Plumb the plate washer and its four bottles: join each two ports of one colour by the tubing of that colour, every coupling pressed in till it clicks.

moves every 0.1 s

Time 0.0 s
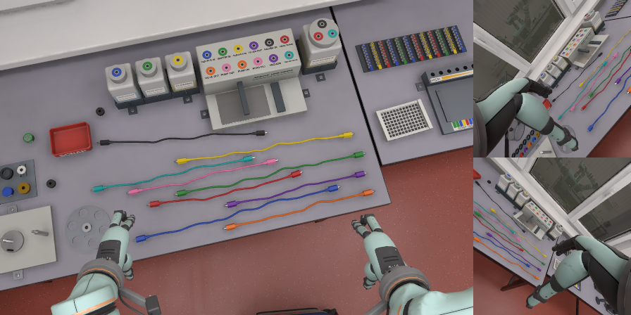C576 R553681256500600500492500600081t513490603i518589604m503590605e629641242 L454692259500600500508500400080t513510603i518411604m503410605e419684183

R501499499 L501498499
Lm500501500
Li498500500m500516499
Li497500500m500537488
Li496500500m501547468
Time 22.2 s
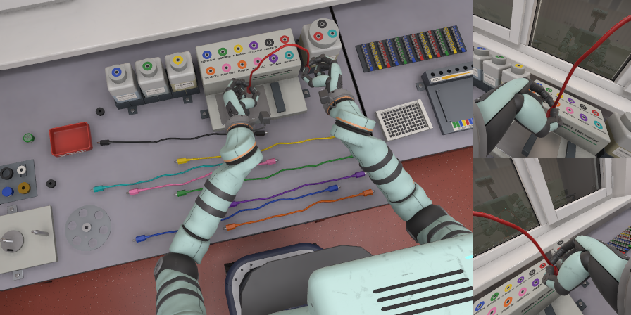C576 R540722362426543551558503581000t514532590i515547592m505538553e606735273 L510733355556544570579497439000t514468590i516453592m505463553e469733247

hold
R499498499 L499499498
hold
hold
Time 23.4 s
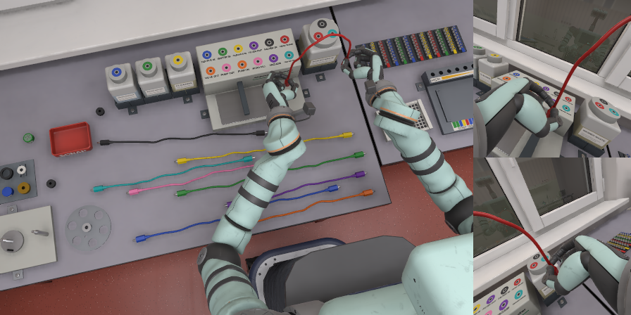C576 R565722368426543551558504581000t514532590i515547592m505538553e627735278 L534733360556545570579498439000t514468590i515453591m505463553e490734252

hold
hold
hold
hold
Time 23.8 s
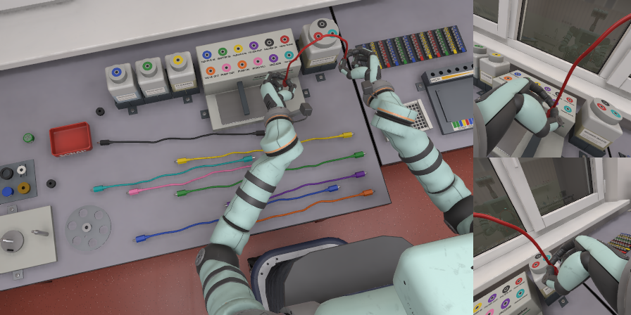C576 R562722367426544551558503581000t514532590i515547592m505538553e629735278 L531733360556544570579497439000t514468590i515453591m505463553e492734252

hold
hold
hold
hold
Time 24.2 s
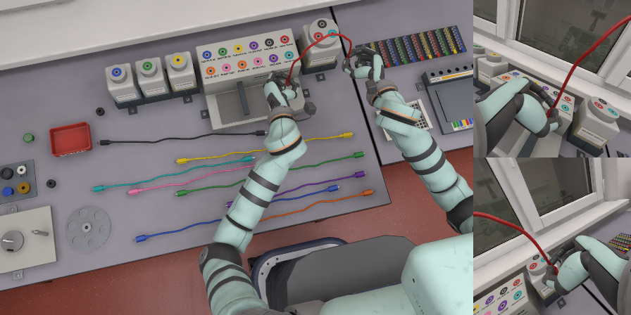C576 R563722367426543551558503581000t514532590i515547592m505538553e629735278 L533733360556544570579497439000t514468590i515453591m505463553e492733252

R498498503 L497498506
R497498509 L496499515
R496498517 L494500527
R495499523 L491500537e499482530
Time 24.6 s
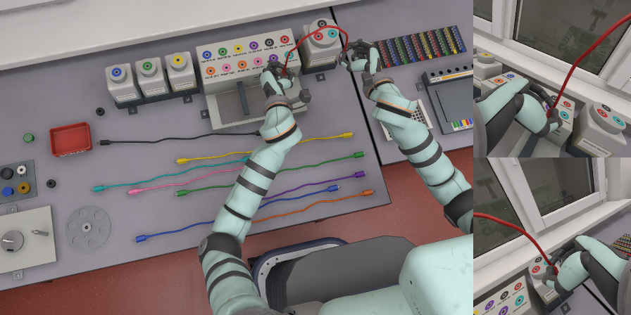C576 R562722373426544551558503581000t514532590i515547592m505538553e628734281 L531734369556544570579497438000t514468590i515453591m505463553e493731257

R492499526 L490499542i501505498e501477535
R490499527t501506498i501494497 L491499543500499499500t501494497i501506497e506475535
R486500524t501507497 L498500539t501493496i501507496e512475533
R483501520i501493496m500500499e490484522 L505501532t501492496m500500499
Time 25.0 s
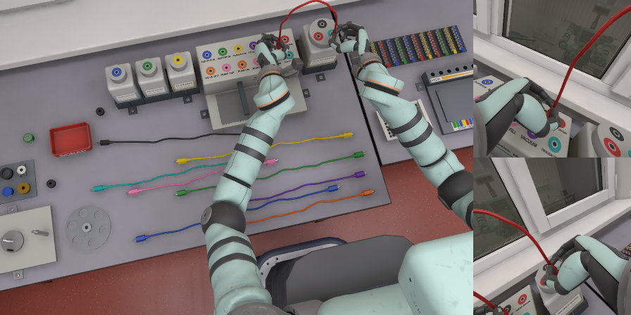C576 R556723385426544551558503582000t514532590i515547592m505538553e623728290 L528735388556543570579496439000t514468590i515453591m505463553e495721272

R483502516t502508496i502492495e493483522 L510502524t502491495i502508495
R485502512t502509495i502491494e491487516 L512502516i502509495
R489501507i502491495e491492509 L509502509
R494500503t501508496i501492496 L505500504t501492496i500507496
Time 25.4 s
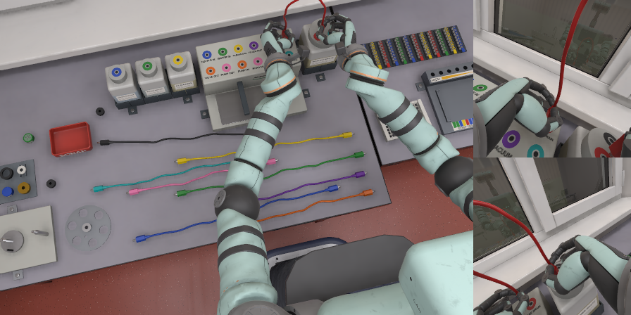C576 R550725390426544551558503581000t515533590i517546592m505538552e620723296 L532737395556543570579496439000t515468590i518454591m505463552e501715279

R497499500t501505498i500495497 L502498501t500495498i498504498
Rt501504499i499496498 Lt500496498
Rm500500501 Li500504498m500500501
Rt501504498
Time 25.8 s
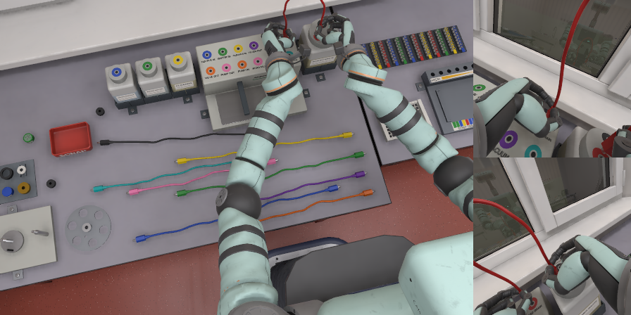C576 R549725390426544551558503581000t514532591i516547592m505538553e619723297 L533737395556544570579496439000t514468590i515453592m505463553e502714280

hold
hold
hold
R501498498
L501498498
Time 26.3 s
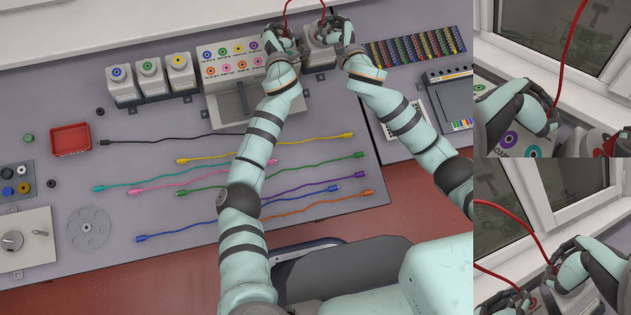C576 R550725390426544551558503581000t514532590i516547592m505538553e619723297 L533737395556544570579496439000t514468590i515453592m505463553e502714280

hold
hold
hold
R501500498 L499500499
R502501497 L498502499
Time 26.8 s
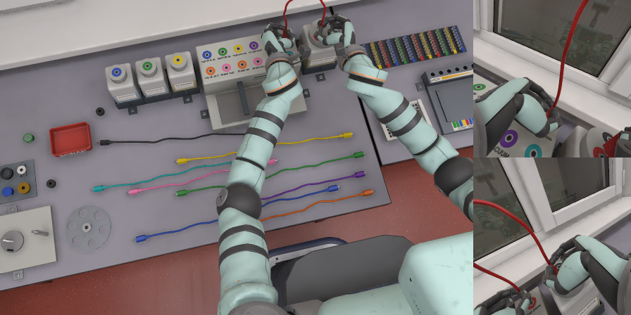C576 R550725390426544551558503581000t514532590i516547592m505538553e619723296 L533737395556544570579496439000t514468590i515453592m505463553e503714280

R502502497 L499504498
R501502499 L500505498
R500502500 L501503499
R500503500 L502501499
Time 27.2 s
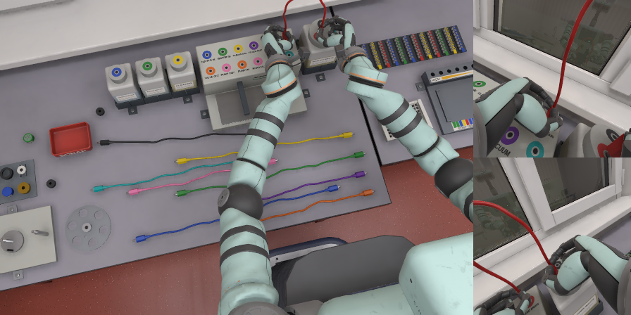C576 R550727389426543551558503581000t515532590i516547592m505538553e620724296 L533739395556543570579496439000t515468590i516453591m505463553e503714280

R500504500 L502501499t501495498i501505498
R500505501i500495497 L501503500t501494497i501506497
R500507501t500506498i500494497 L501505500t501493497i501507497
R500508500t500507497i501493496 L500506500t501492496i502508496
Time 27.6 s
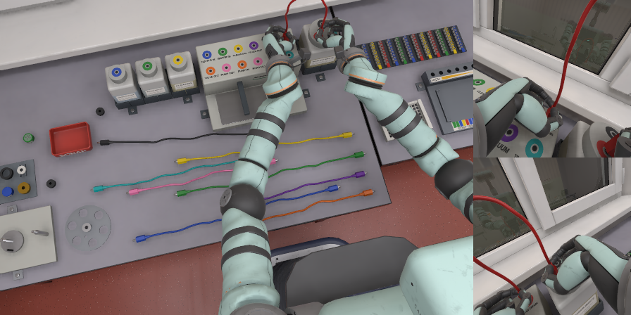C576 R550728390426543551558503582000t516532590i515547592m505538553e620724296 L533740395556543571579497439000t515468590i516453591m505463553e504714280

Rt500508497i502492496 L500506500t501491496m500500499
Rt500508496i502491495m500500499 Li501509495
Rt500509496
hold
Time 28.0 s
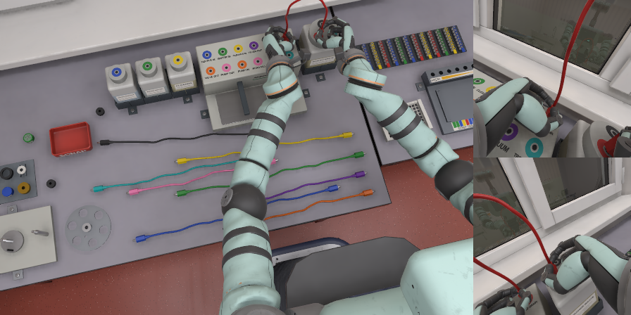C576 R550729389426543551558503582000t517533590i518547591m505538553e620724296 L533740395556543571579497439000t515467589i516453591m505463552e505713280

hold
R500504501
hold
L499505500
L499508500
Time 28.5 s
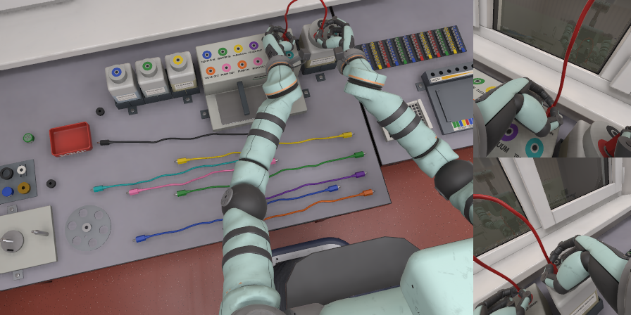C576 R550729389426543551558503582000t517533590i518547591m505538552e619724296 L533741395556543571579497439000t516467589i516453591m505463552e505713280

L499511500
L500513500
R500505502 L500515500
R500508502
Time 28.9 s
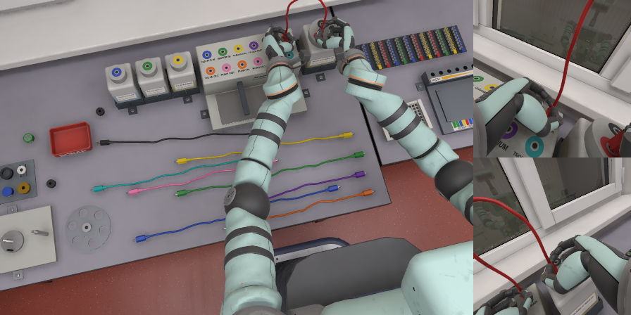C576 R550729389426543551558503582000t517533590i518547591m505538552e619724296 L534742395556543571579497439000t516468589i516454591m505463552e506713281

R500511502 L499509499
R500514503499500499500 L498503499
R500515503 L498499499
R500512501 L499498499
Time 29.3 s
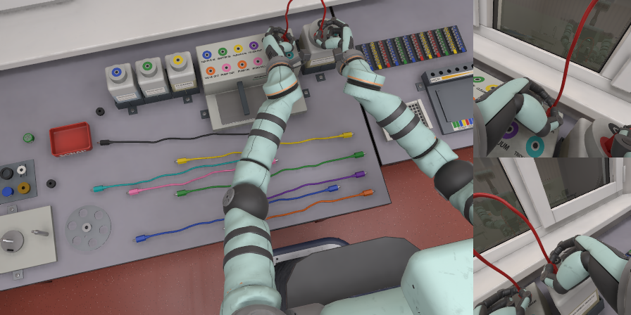C576 R550730390426543551557502582000t517533589i518547591m505538552e619724296 L533742395556544570579497439000t516468590i516453592m505463552e506713281

R501509500
R501503500
R501498500
Re502498502
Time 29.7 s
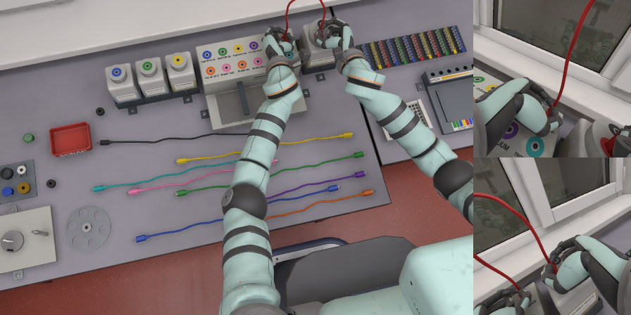C576 R550730390426544551558503582000t517533590i518547591m505538552e619724295 L533742395556544570579496439000t515468590i516453592m505463552e505714280

R500499499
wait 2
Lm500500501
R500499499t499504498i499494497m500500503 L499499499t500496498i501504497m500500503
Rt498498500i498501499m500500505 Lt500502500i500498499m500500505
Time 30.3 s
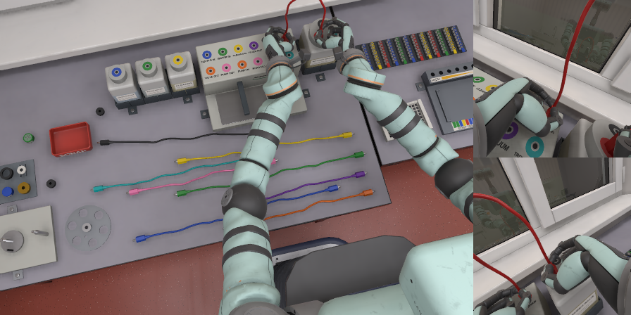C576 R550730390426544551558503582000t516533590i517547592m505537553e620724296 L533742395556544570579496439000t515468590i516453592m505463553e505714280

Rt498494500i498505500m500498507 Lt499505501i499495500m500502507
Ri499505500m500499507 Lt500505501i499494501m500501507
Rt499495500i498505500m500500505 Lt499505501i499496501m500500505
Rt500498501 Lt500503500m500500502
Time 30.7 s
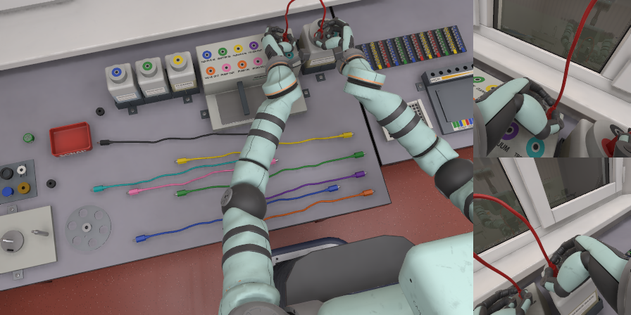C576 R550730390426544551558503582004t514527590i516551591m505536561e620724296 L533742395556544570579496439004t515473591i515448592m505464561e505714280

Ri498503501 Lt500501500m500499501
Ri500500501 L500498498t500499500
R501497499i500499500 L500497498t500499500
R502496497 L498496496i500501500
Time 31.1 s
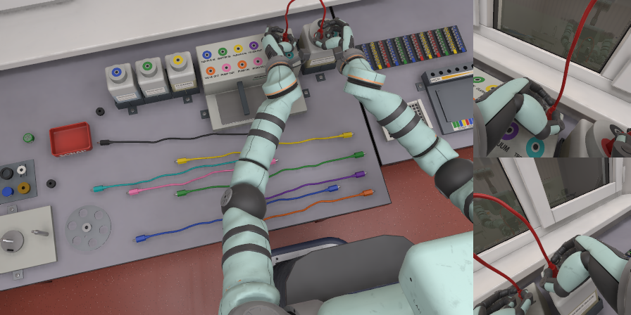C576 R550730390426544551558503582006t515526591i515553592m505537562e620724296 L533742395556544570579496439006t515474591i515447592m505463562e505714280

R506494494 L495494492
R511492490 L491492487
R518489483 L488488479e478513485
R522487476 L487486470e474517478
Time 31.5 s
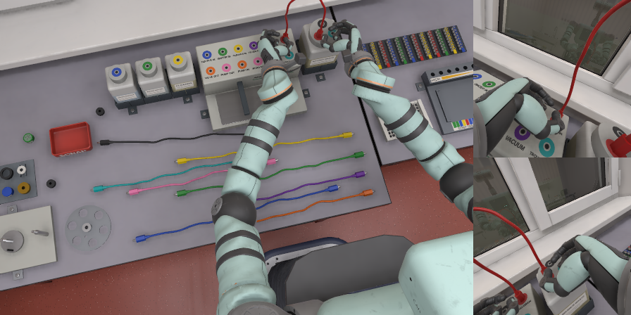C576 R556727386426544551558503581006t515526591i515553592m505537562e625726293 L530738390556544570579496439005t515473591i515448592m505463562e498719275

R521488466 L492487460e478522470
R518491461 L498489452e484524465
R512495465 L505491449e491524463
R506498474 L509494453e497520466
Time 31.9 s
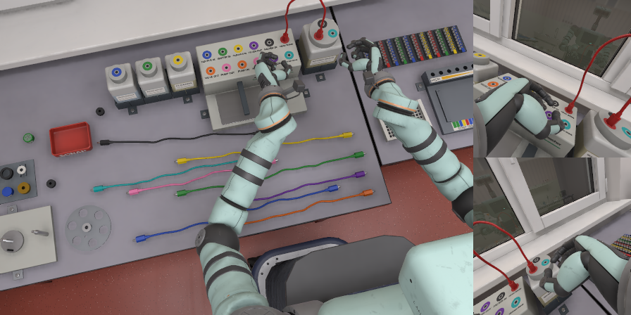C576 R564723371426544551558503581006t515526591i515553592m505537562e632733282 L529734370556544571579496439005t515473591i515448592m505463562e491729259

R502500486 L507497466
L504498479
L502499490
R500499499
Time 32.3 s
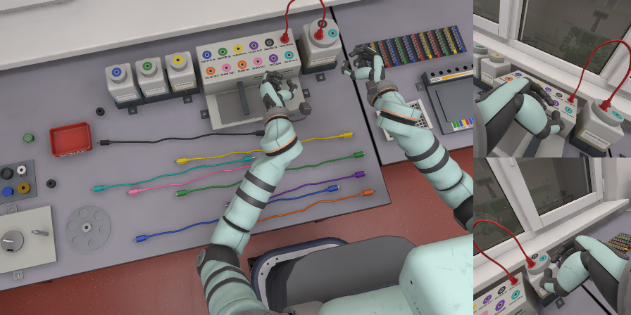C576 R564723368426544551558503581006t515526591i515553592m505537562e633734280 L531733360556544570579496439005t515473591i515448592m505463562e492734251

hold
hold
B500502500
B500512500
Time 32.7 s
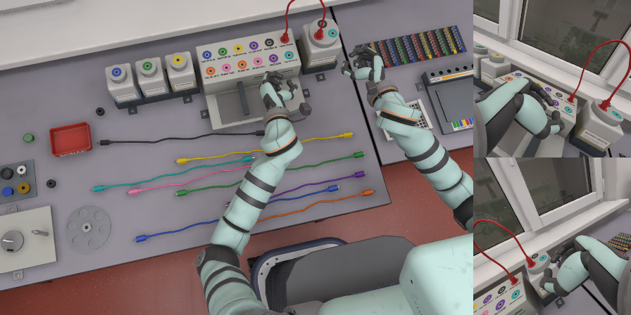C576 R564723367426544551558503582006t515526591i515553592m505537562e633734280 L531733360556544570579496439005t515473591i515448592m505463562e491734251

B500528500
B500541500
B500548500
B500547500
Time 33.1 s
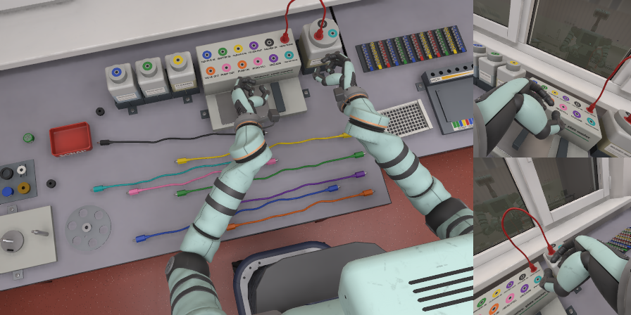C576 R545723363426544551558503582006t515526591i515553592m505537562e617734276 L511733355556543571579496439005t515473591i515448592m505463562e475734247

B501538500
B501523500
hold
hold
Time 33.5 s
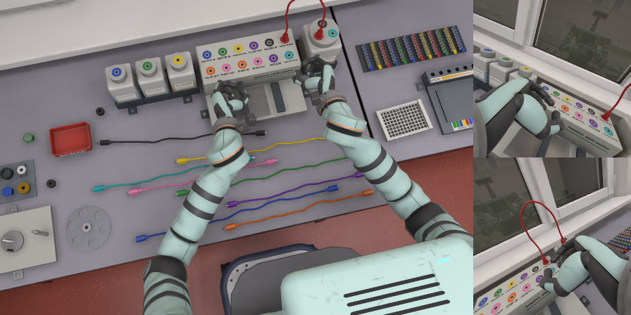C576 R537723362426544551558503581006t515526591i515553592m505537562e607734274 L504733354556543570579496439005t515473591i515448592m505463562e465734246

hold
hold
hold
hold
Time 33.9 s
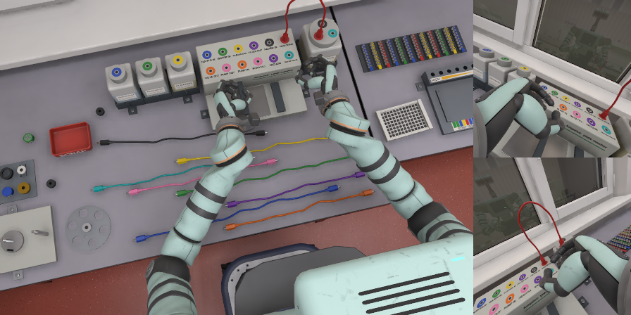C576 R538723362426544551558503582006t515526591i515553592m505537562e607734274 L504733354556543570579496439005t515473591i515448592m505463562e465734246

hold
hold
R499502497500498497500 L494500497498501504500
R495505494500496493500 L484503495496503508500
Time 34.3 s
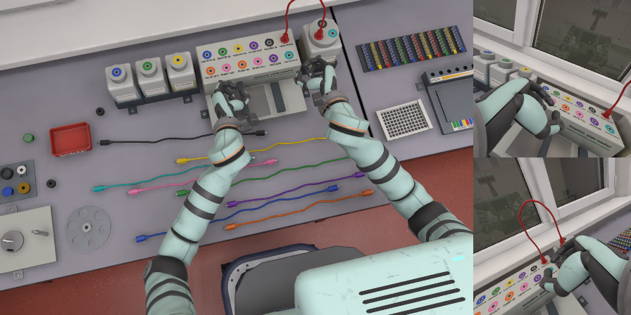C576 R537725361427546549556501583006t515526591i515553592m505537562e607734274 L502734353555547569579498438005t515473591i515448592m505463562e464733245

R491509491500494487500 L472506493493505513500
R487513489500492482500 L463506490491507518500e460484501
R487515488500490480500 L460505489489509522500e456478503
R487515487500489479500 L461504490488510524500e460475505
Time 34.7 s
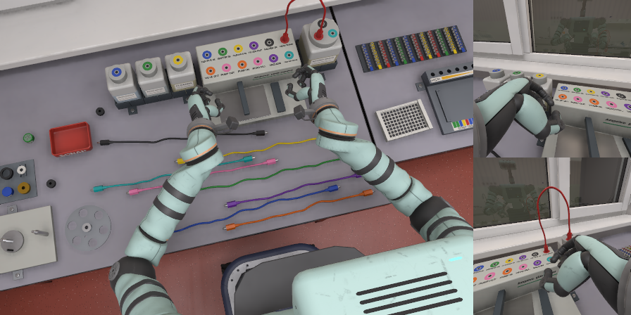C576 R532732356436565541544487589006t515526591i515553592m505537562e608732277 L486738349545571554570510429005t515473591i515448592m505463562e448727245

R488515488500489478500 L462502490488510524500e465474505
R489515488500489477500 L463501490488509524500e469473505
R488514488500489478500 L463503490487509524500
R487514488500489478500 L463504490487509524500
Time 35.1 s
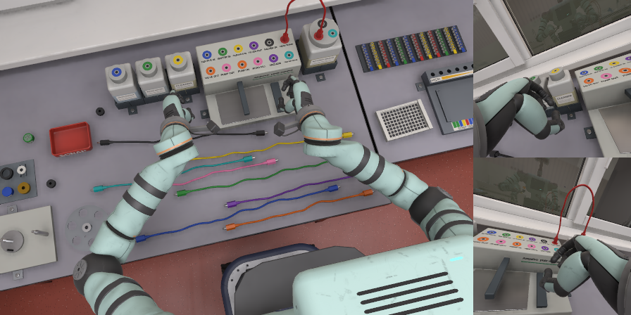C576 R527739351456583533522475594006t515526591i515553592m505537562e607730281 L469741344521592533553518417005t515473591i515448592m505463562e434716246

R487515488499489478500e491492513 L463505490488509524500
R487514488499489478500e489492513 L463507490488509524500
R488515488500489478500e487494511 L462510490488509524500
R488515487500489478500e484495509 L460513489487509525500
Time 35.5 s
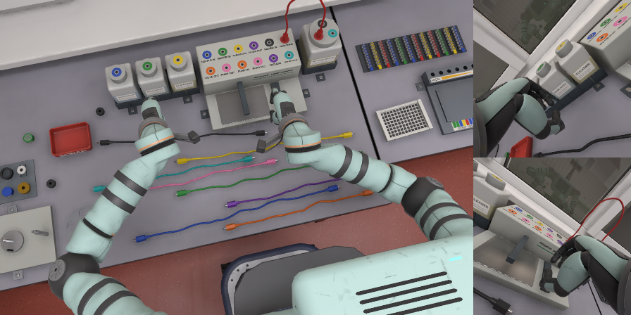C576 R522747346482594528496471596006t515526591i515553592m505537562e602727286 L451746339489598515534518408005t515473591i515448592m505463562e426707246

R487514486500489478500e482494508 L460515489487510525500
R487512486500490478500e480494507 L461517489488509524500
R487512485500490479500 L462518489489508522500
R488513486499490481500 L463518490489508521500
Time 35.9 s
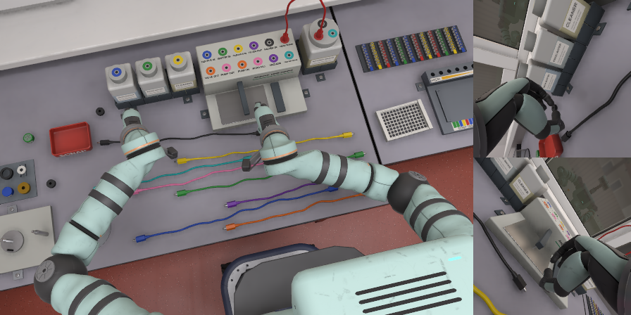C576 R517754340509596528472476593006t515526591i515553592m505537562e594725288 L432754334457590501516509402005t515473591i515448592m505463562e422702245

R489514489499492484500 L466518491491507518500
R491515492500494487500 L470516491493506515500
R493511494500496491500 L479512493495504510500
R495507496500497495500 L488507496497502506500
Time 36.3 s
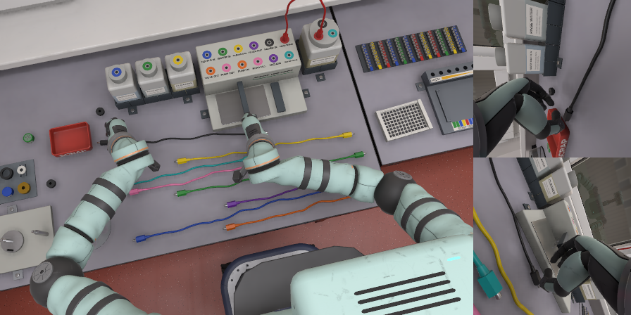C576 R513760337524593529461482590006t515526591i515553592m505537562e586724288 L419760330440580496507501400005t515473591i515448592m505463562e421701243

R499503498 L495502498
hold
R501499500
hold
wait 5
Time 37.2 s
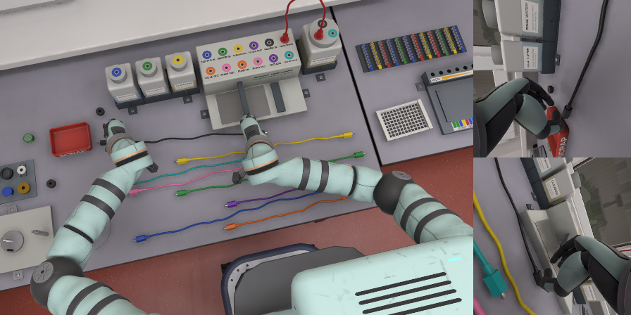C576 R513761336524593529460482590005t515526591i515552591m505537562e586724288 L418761330439579496507500400005t515473591i515448592m505463562e421701243

R501504500501504495500 L501504500
R500510500503508490500i500500501 L501510500500501501500e504503505
R500514500503509490500 L500514500
R500515500503508491500 L500515500
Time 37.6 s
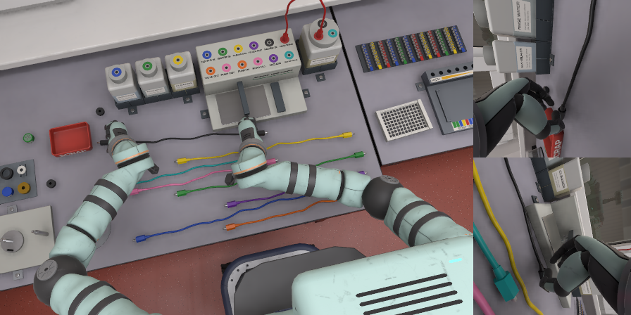C576 R513765336537588530467483593005t515526591i515552592m505537562e578724286 L418765330438579496506500400005t515473591i515448592m505463562e422702244

R500511499501505495500 L501511499
R501507499i500502500 L502505499
R502505500 L501501500
Ri500503501
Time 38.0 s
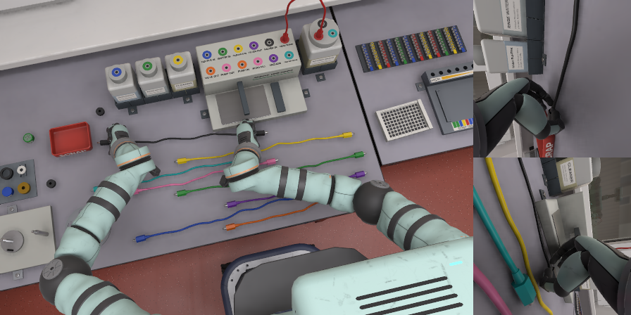C576 R513768336541586530470482594004t515526591i515550591m505537562e575724284 L418769330438578496506501400005t514473591i515448592m505463562e423704245

Ri499504501
R502502502
R502502502499500499500t500503499i500502501 Lt500498500i500503500
Rt500505499 L501501500t500496500i500505500
R502503502t500505500
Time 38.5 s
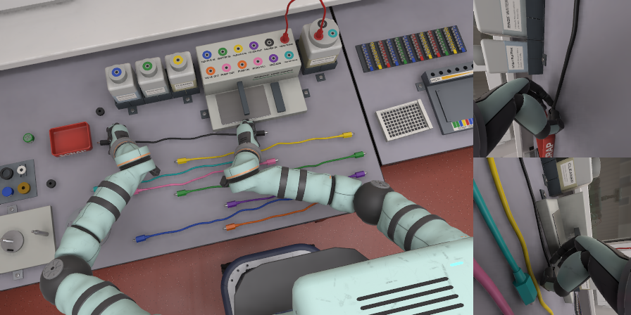C576 R513768336542586530469482593002t515529590i515550590m505537562e575724284 L418769330438578497506501400003t514472591i515450592m505463562e424704245

Rt500504500 Lt501497500i501505500
R502502502t500503500 Lt501497500i501505500
R502501502t500503500 L500500500t500497500
Rt500503500 L500499500t500498498i500503498
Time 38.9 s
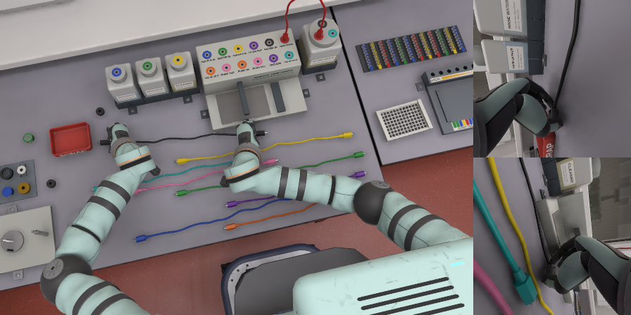C576 R513768336541586530469482593000t515533591i515549590m505537562e575724284 L418769331438578497506501400000t514469591i516453592m505463562e424704245

R502500502t500500499i500500501 L500498499t501494496i501507496m500500497
R501498502t501503497i501497499m500500499e500496504 L500496499t501490494i502510494
R501493502t501507495i501494497m500500497 L501491499t501493497i501507497
R501488502t501508495i501494497 L503486497t501496498i501504498m500500497
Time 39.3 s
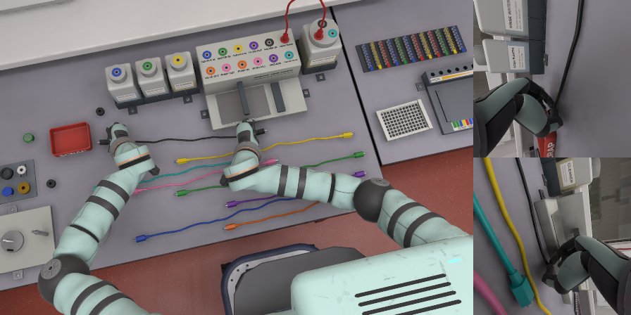C576 R513767336542586530469482594000t515535589i516547590m505537561e575723285 L418767330438579496506500400000t515469590i516454591m506463560e423703244

R499481502t501506497m500500497 L505481494
R497476503t501506498i501495498m500500497 L505477492m500500497
R497479503 L504480493t500496498m500500497
R498485504t501508497i501496498m500500497 L503486496
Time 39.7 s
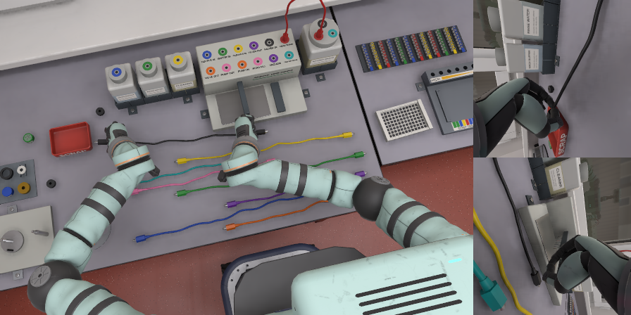C576 R512759337542586529469483594000t515535589i516544590m505537557e574722285 L420759328438578497506501400000t515469590i516454591m506463556e420700242

R500492504i501495497 L502493499
Rt501508496m500500498 Lm500500498
Ri501495497m500500498
Rt500503499i499500500m500500498
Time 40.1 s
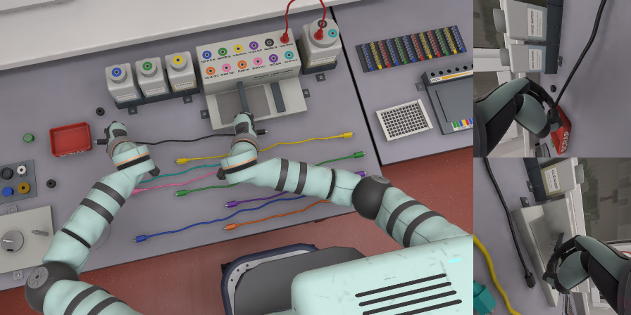C576 R512757338542586530469483594000t515536590i517544590m505537554e574722286 L420758328438578496506500400000t515469590i516454592m506463554e419700241

R501499499500500500500t499501500i499502501m500501498
Rm500500501
Rm500500502
Rt500501499m500500503
hold
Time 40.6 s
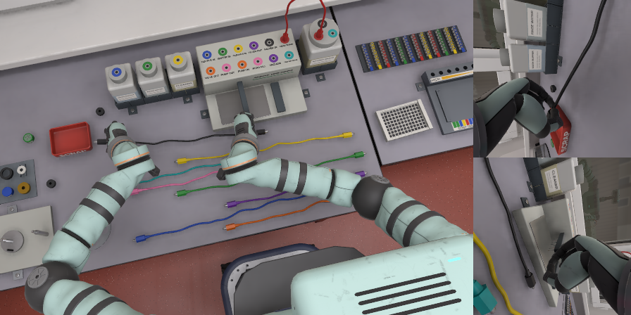C576 R512757338542586530469483594000t514536590i516546591m505537555e574722286 L420758328438578496506500400000t515469590i516454592m506463553e419700241

Rm500500502
Ri500499499
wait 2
Rt500502500i500499500
R502497500500500501500 L502497500500500499500
R506493502499500505500 L506494501502500495500
R512488504498501509500 L512490503504500490500
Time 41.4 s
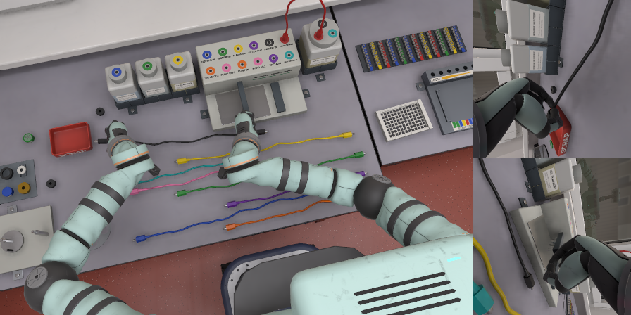C576 R512756338539587529470482594000t514536590i516546591m506537557e576723286 L421757328441581497506501400000t515469590i516454592m506463553e419699241

R520481506497501515500t501502499 L519485506506500483500
R527475509496502521500 L525480509508500478500
R530472511495502523500e542504504 L528478510509500475500t500495498
R530471511495502524500i500498499e542501504 L529478510510499473500t501494497i501506497m500499500
